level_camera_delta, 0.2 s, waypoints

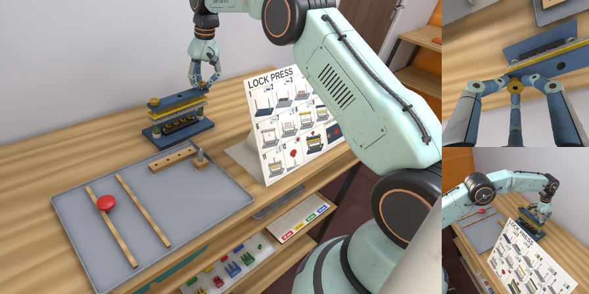R -21 459 866, 0 100 0, -99 0 16, 23, tips 0 -19 146, 17 10 146, -17 10 146. Base. Camera 612, 6 64 77, 100 -9 0

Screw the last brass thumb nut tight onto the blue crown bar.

R500501500500553500485t500508496i488494494m510494495 B500500500
